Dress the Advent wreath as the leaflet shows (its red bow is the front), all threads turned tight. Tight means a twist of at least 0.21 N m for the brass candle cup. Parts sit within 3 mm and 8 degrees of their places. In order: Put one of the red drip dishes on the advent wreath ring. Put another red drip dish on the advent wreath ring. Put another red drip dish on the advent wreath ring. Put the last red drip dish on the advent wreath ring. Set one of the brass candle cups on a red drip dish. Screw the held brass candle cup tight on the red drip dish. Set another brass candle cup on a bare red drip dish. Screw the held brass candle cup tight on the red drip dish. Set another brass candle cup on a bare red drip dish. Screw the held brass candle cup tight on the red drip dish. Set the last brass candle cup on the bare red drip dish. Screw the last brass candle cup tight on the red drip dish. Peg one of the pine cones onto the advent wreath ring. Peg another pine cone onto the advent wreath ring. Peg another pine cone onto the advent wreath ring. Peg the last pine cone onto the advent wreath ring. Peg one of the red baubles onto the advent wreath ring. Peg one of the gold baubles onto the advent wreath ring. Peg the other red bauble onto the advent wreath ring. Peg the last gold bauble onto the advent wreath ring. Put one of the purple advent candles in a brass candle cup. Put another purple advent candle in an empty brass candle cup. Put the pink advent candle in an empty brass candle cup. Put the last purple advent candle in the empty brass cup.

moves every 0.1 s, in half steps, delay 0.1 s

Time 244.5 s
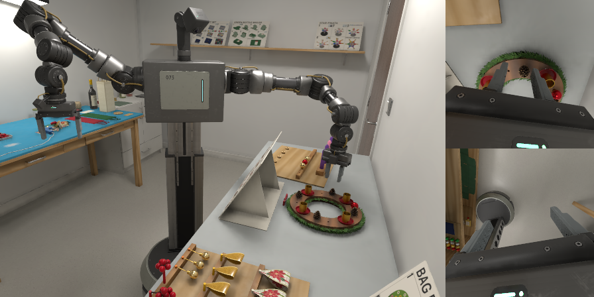C520 R357579498500600500401500484110e325478541 L628633539500600500572500430044e618538590

L472500610
L474500609e483494602
L472500607e477496604
L471500609e471496601
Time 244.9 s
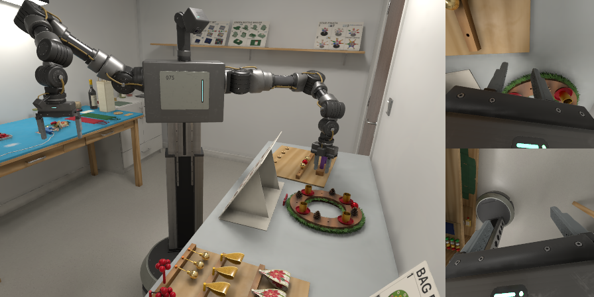C520 R357580498500600500401500484110e325478541 L622633561500600500572500430044e616536612

L471500609e466488602
L472502607500500500500e461486601
L472504610e453492597
L476510592
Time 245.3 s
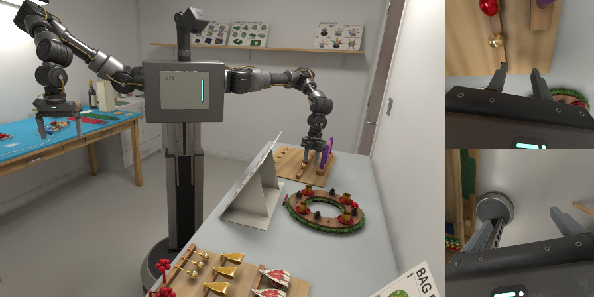C520 R357579498500600500401500484110e325478541 L616633583500600500572500430044e609534633

L481520569
L490522540
hold
L500504503
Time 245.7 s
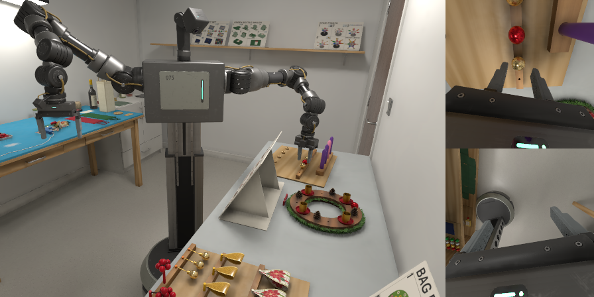C520 R357579498500600500401500484110e325478541 L613636596500600500572500430044e602534645

hold
hold
L497516502
L496532501
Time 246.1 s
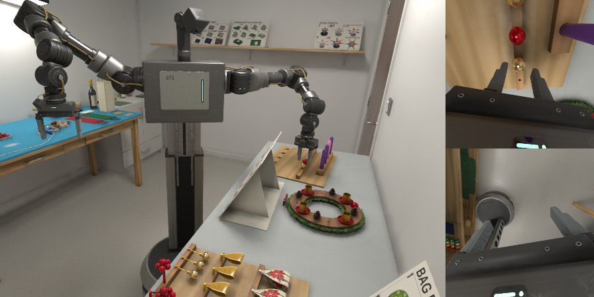C520 R357579498500600500401500484110e325478541 L613637596500600500572500430044e602534645

L497534500
L500528500
L500522500
L498516501e500512497
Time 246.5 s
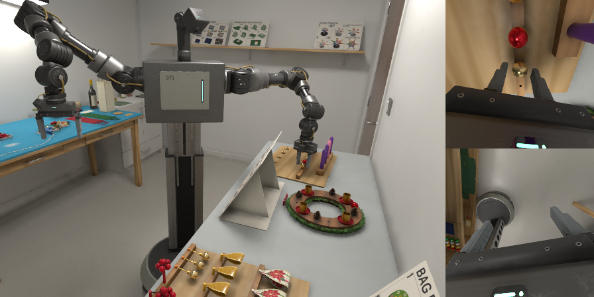C520 R357579497500600500401500484110e325478541 L612643596500600500572500430044e603535643

L500508500
hold
L500502500
L500500500500500500460
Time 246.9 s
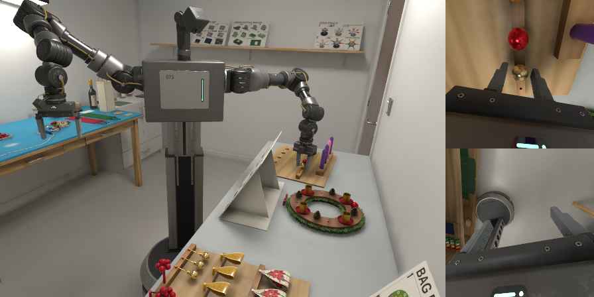C520 R357580498500600500401500484110e325478541 L612645596500600500572500430044e603537643

L498500501500500500460
L498500501500500500460
L500500500500500500467
hold
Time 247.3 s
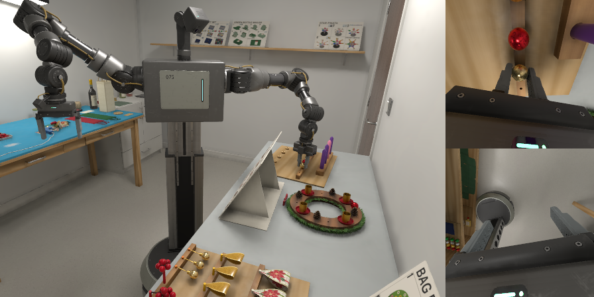C520 R357579498500600500401500484110e325478541 L612645596500600500572500430028e603537643

hold
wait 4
L499474498
L500448490500502500500
L506438458500510500500
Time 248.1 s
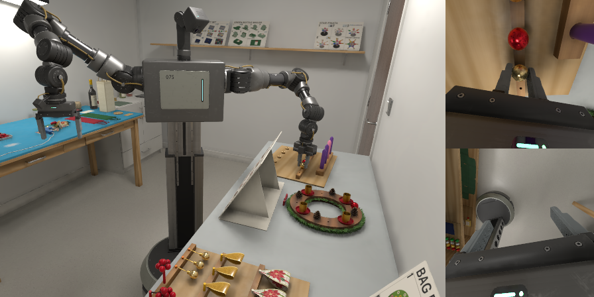C520 R357579498500600500401500484110e325478541 L612643596500600500572500430028e603536643

L511448424500520500500e530496453
L514466395500524500500e545508420
L518484383502526499500e548512400
L518496383502526499500
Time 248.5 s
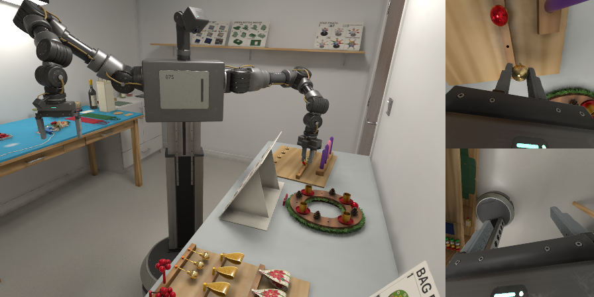C520 R357579498500600500401500484110e325478541 L614633583500600499564500423028e607534636

L514498385500524500500
L510498383500524500500
L504500385500524500500
L502500382499526498500
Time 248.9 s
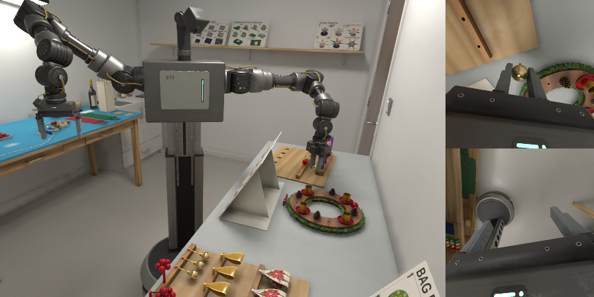C520 R357579498500600500401500484110e325478541 L617632559500600500549500413028e615536613

L499500381499526498500
L495498382500524500500
L492500382500524500500
L487500385500526500500e488502387
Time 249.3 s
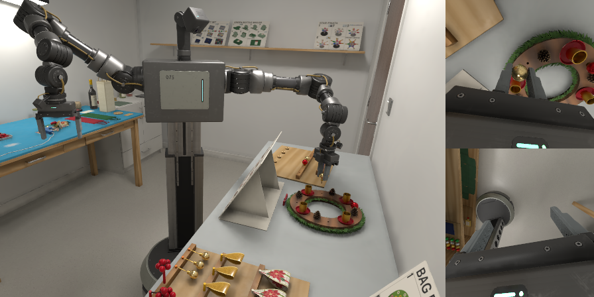C520 R357579498500600500401500484110e325478541 L617632535500600500533500406028e618538590

L483500386499526498500
L482496384499524498500
L477498385499524498500
L474500385500526500500
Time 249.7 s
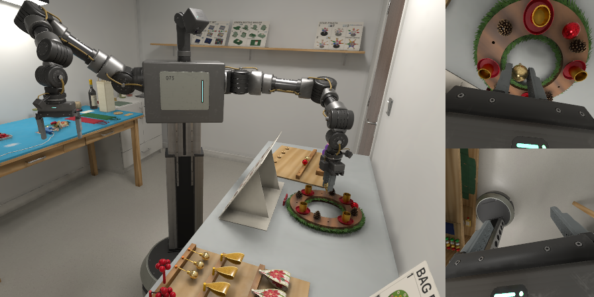C520 R357579498500600500401500484110e325478541 L614632511500600500516500401028e614539567

L470500385500526500500
L468504387499524498500
L470510393497524500500
L479526424497520500500
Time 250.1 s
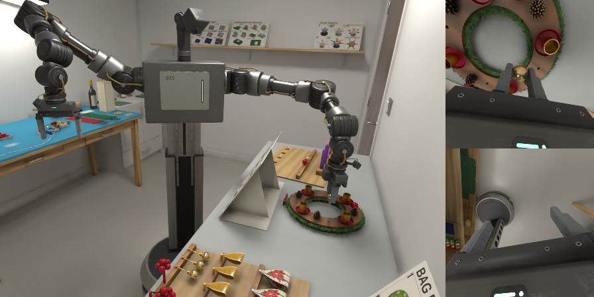C520 R357579497500600500401500484110e325478541 L609633488500600501498501400028e604540544

L488538457499516498500
L498530487
L500512497500504500500
hold
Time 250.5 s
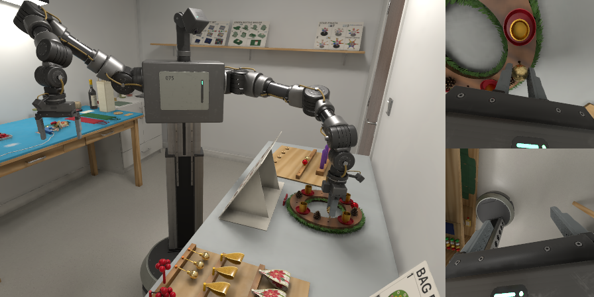C520 R357580497500600500401500484110e325479541 L605638477500600500486500401028e595544532

hold
hold
L497508500
L496516501
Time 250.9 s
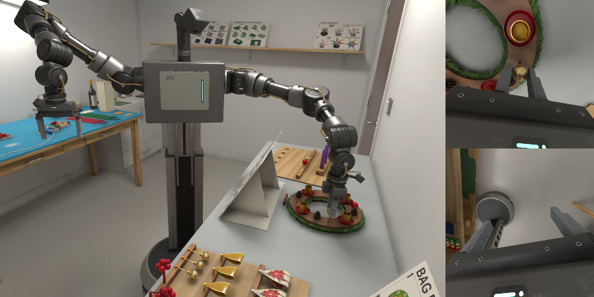C520 R357579498500600500401500484110e325479541 L606639477500600500486500401028e595545532

L496520501
L500518500
L500520500
L500520500
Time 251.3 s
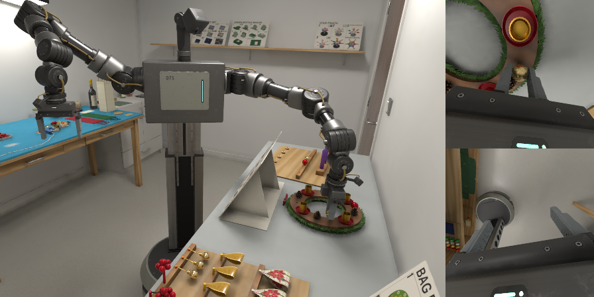C520 R357579498500600500401500484110e325479541 L605642477500600500486500401028e594547531

L500518500
L500512500
L500506500
hold
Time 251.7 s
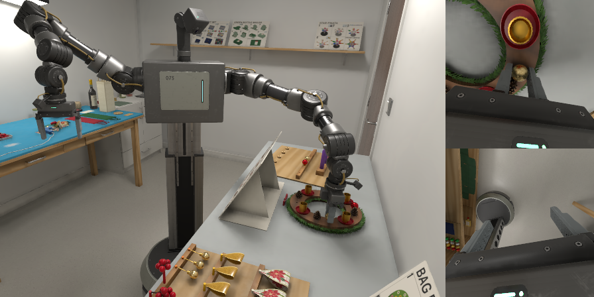C520 R357579497500600500401500484110e325479541 L605645477500600500486500401028e593549531

L500502500
hold
hold
L500502500500500500513
hold
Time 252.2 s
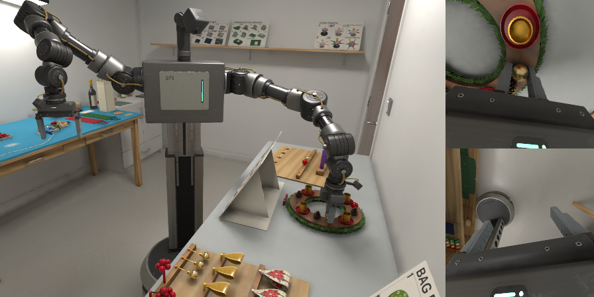C520 R357579498500600500401500484110e325479541 L605645477500600500486500401028e593549531

hold
hold
L500488500
L500466500
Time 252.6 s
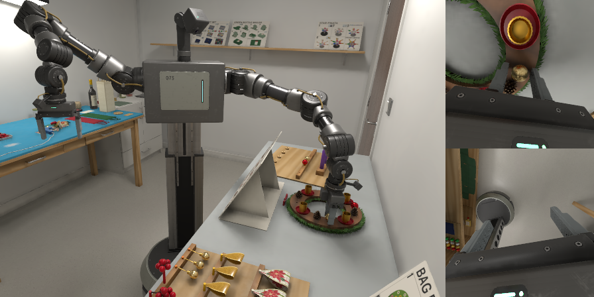C520 R357579497500600500401500484110e325479541 L605645477500600500486500401041e593549531

L502448513500498500500
L505438536500496500500e542456546
L508448568500494500500e558456574
L511468596498492501500
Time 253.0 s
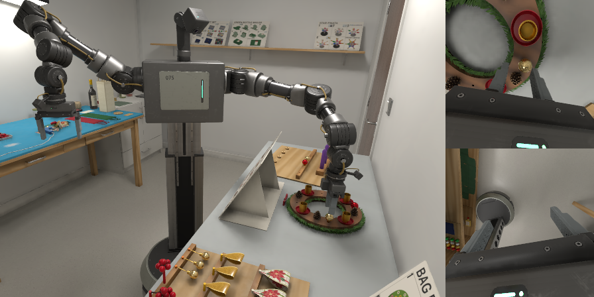C520 R357580497500600500401500484110e325478541 L606634484501600500488500401041e601541540

L513488615501490502503
L514496616501488502500
L514500616501488502500
L512500618500490500500
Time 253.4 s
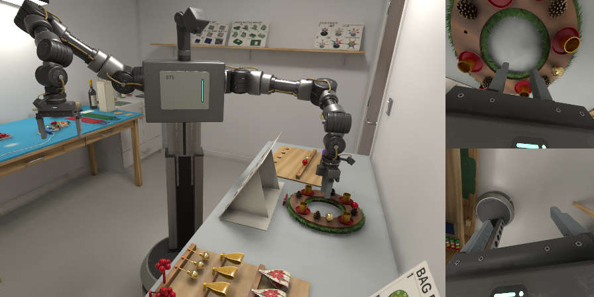C520 R357579498500600500401500484110e325478541 L608633504501600500495500400044e610539556

L512500618500490500500
L512500618501490502500
L514500619501490502500
L514500616501490502500
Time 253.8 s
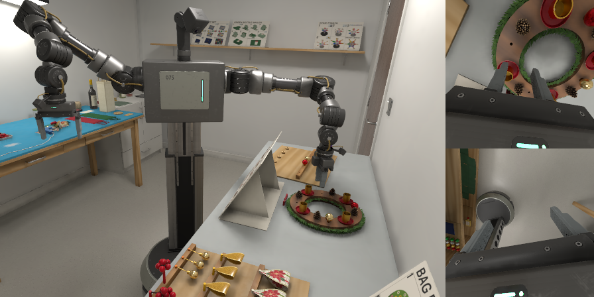C520 R357579498500600500401500484110e325478541 L611632528500600500502500400044e617539580

L514500616501490502500
L512500618500488500500
L514500619500488500500
Re498500501 L514500619500490500500e478494615
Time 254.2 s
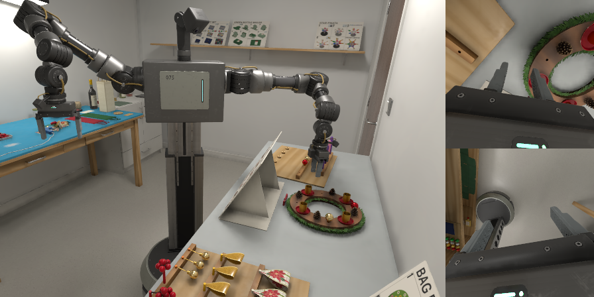C520 R357579497500600500401500484110e325478541 L613633552501600500510499401044e617537603

L514500616501490502500e470496614
L511500616500490500500e465496611
L512500618500490500500e458488608
L514500616500490500500e452488600
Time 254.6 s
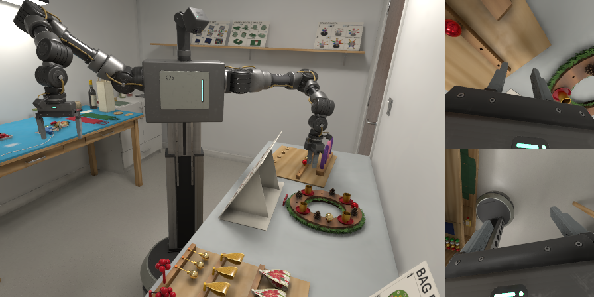C520 R357579498500600500401500484110e325478541 L616633576500600500517500401044e611536627

L514502619501488502500e449488595
L514504619500488500500e444490589
L512510603500490500500e453490567
L509520576500492500500e466498548
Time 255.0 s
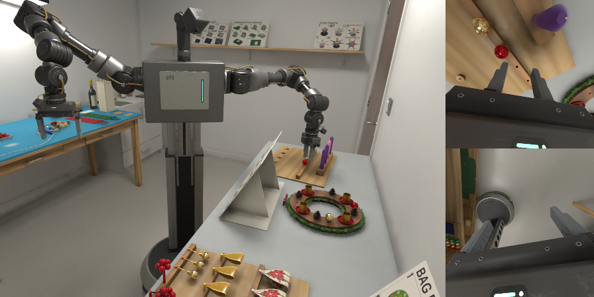C520 R357579498500600500401500484110e325478541 L619633602500600499525500403044e598533650

L505522544
L503512518
hold
L500500500
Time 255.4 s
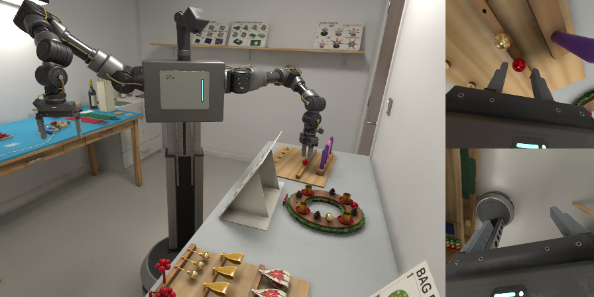C520 R357579498500600500401500484110e325478541 L620636608500600500527500404044e596533653

hold
L498502501
L497516500
L496532501
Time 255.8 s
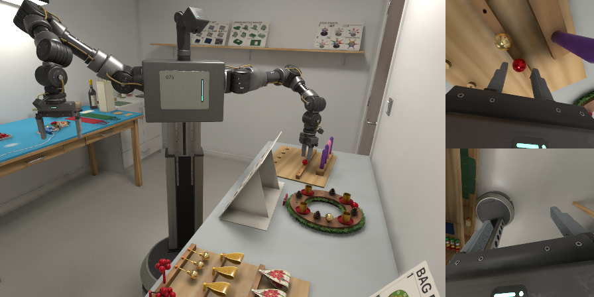C520 R357579498500600500401500484110e325478541 L619637608500600500527500404044e596533653

L496536501
L498528501
L500520500
L500516500
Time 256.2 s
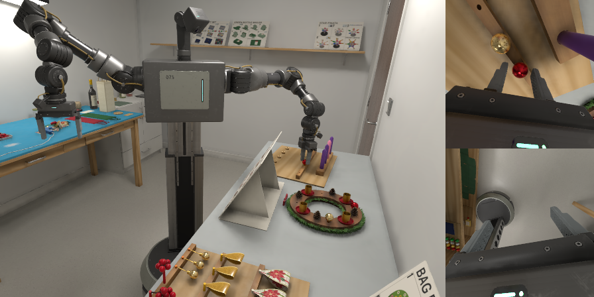C520 R357579498500600500401500484110e325478541 L619643608500600500527500404044e597536652

L500510500
hold
hold
L500500500500500500460
L500500500500500500460
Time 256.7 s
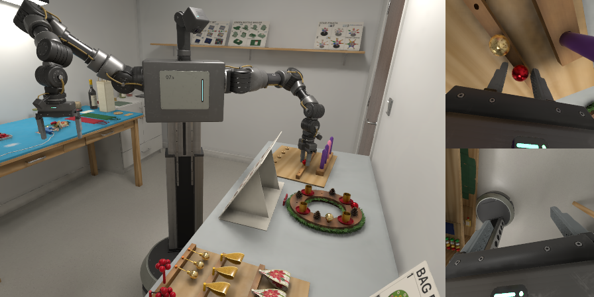C520 R357579498500600500401500484110e325478541 L619645608500600500527500404044e598537651

L500500500500500500460
L500500500500500500460
L500500500500500500471
hold
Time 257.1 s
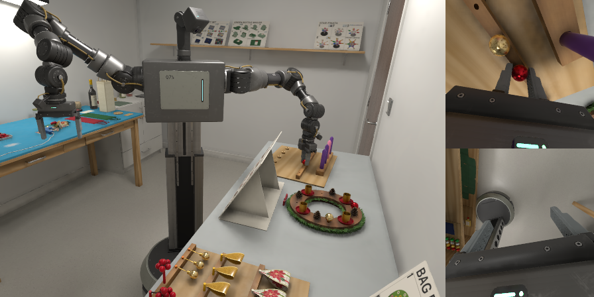C520 R357579498500600500401500484110e325478541 L619645608500600500527500404028e598537651

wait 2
L499472498500498500500e493492510
L496444495500496500500
L490424473500486500500
L480420445500474500500
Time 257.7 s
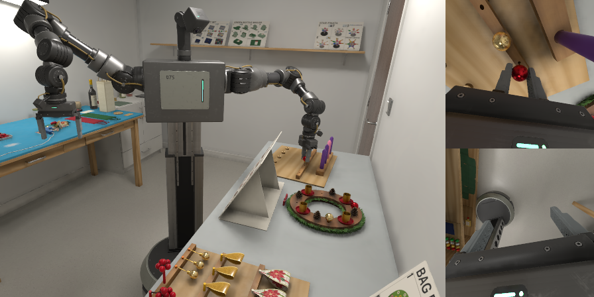C520 R357579498500600500401500484110e325478541 L619638607500600500529500404028e596535653

L470434415503468500500e530488463
L464456397501466502500e546490431
L462476389501466502500e556490411
L460488388501466502500
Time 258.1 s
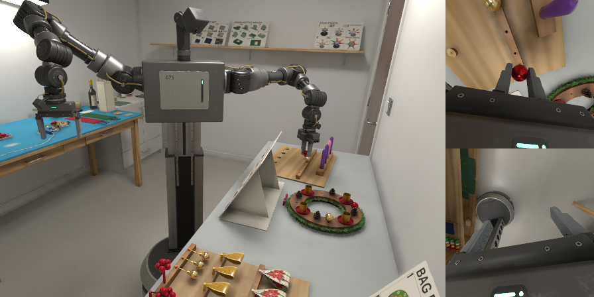C520 R357579498500600500401500484110e325478541 L613626590500600500550500413028e601531646

L460494385500466500500
L458498387500466500500e547510388
L460500388498466501500
L458500387498466501500
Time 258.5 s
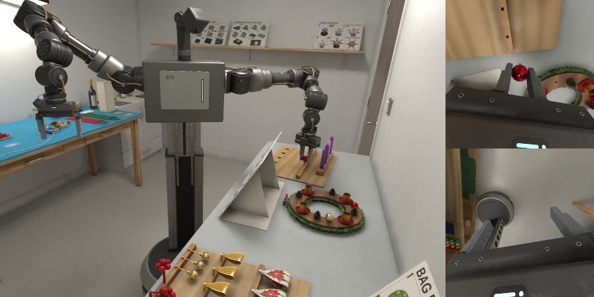C520 R357579498500600500401500484110e325478541 L604625567500600500569500428028e612532624

L461500387500466500500
L458500387500466500500
L458500387500466500500
L461502390500466500500
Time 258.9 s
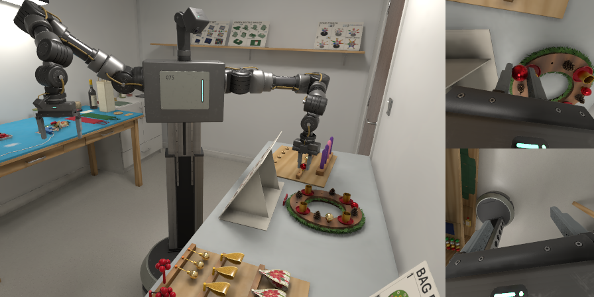C520 R357579498500600500401500484110e325478541 L595625541500600500586500448028e618538594

L460506388500466500500e491514377
L459514391499466498500e483500376
L463528393499466498500e475498379
L467542405499468498500
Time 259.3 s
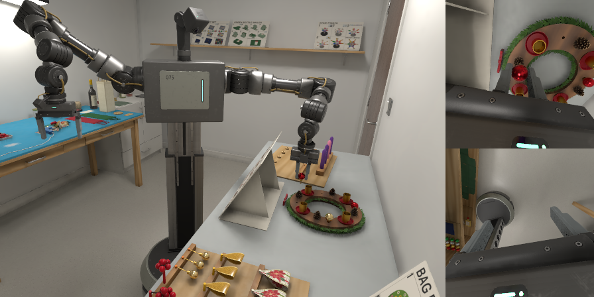C520 R357579498500600500401500484110e325478541 L588627522500600500595500468028e616540575

L479554438500472500500
L490560473498478501500
L499542496498488501500
hold
